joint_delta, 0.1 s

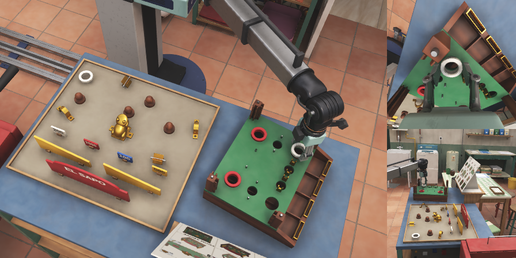R joints 41 95 200 200 0 -95 -77, 699 -560 105, 0 0 -100, 59 -81 0, 49. Torso joints 628. Base. Camera 562 -1203 1147, -16 48 -86, 93 37 4

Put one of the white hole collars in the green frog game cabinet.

R500496500500500504500488
